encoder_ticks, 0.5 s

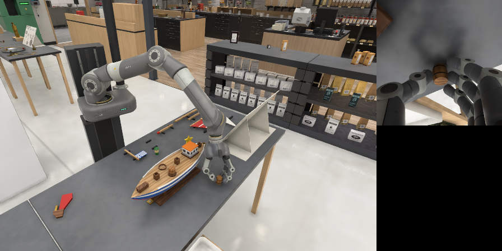R joints -50 64 -33 72 11 44 -57, 730 330 34, 34 -9 -94, 38 92 5, 25, tips 0 -23 175, 30 22 177, 0 25 178, -30 20 177. Torso joints 815. Base. Camera 1262 -191 776, -71 46 -53, 54 84 1
1477,2771,1676,2862,2168,2544,1400,25,0,-23,175,30,22,177,0,25,178,-30,20,177,815,0,0,2048

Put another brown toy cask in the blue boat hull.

1475,2761,1673,2864,2162,2553,1397,9,0,-16,173,30,20,177,0,17,176,-30,18,177,815,0,0,2048
